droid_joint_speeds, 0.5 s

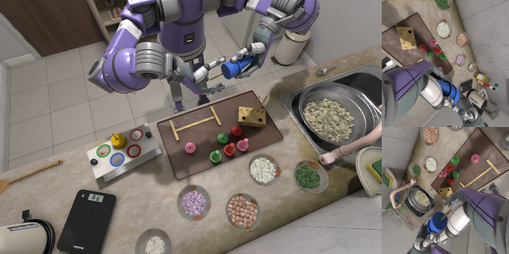R joints 94 42 -43 97 113 -87 136, 467 -46 397, -12 99 -5, 18 -3 -98, 81, tips 15 -1 125, 24 95 126, 6 96 125, -10 40 66. L joints 97 42 -46 114 -86 77 -22, 461 4 401, 15 -98 -11, -32 -15 94, 32, tips 15 -23 124, 24 -69 125, 6 -70 125, -10 -43 55. Torso joints 493. Base. Camera 814 -256 855, -42 13 -90, 34 94 -2

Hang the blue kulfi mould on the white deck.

[-0.01, -0.03, 0.00, -0.02, 0.02, 0.01, -0.03, 0.38, 0.000, 0.013, 0.000, -0.001, -0.011, -0.001, 0.000, -0.018, 0.000, 0.000, 0.000, 0.000, 0.00, 0.00, 0.00, 0.00, 0.00, 0.00, 0.00, 0.83, 0.000, 0.000, 0.000, 0.000, 0.000, 0.000, 0.000, 0.000, 0.000, 0.000, 0.000, 0.000, 0.000, 0.000, 0.000, 0.000]
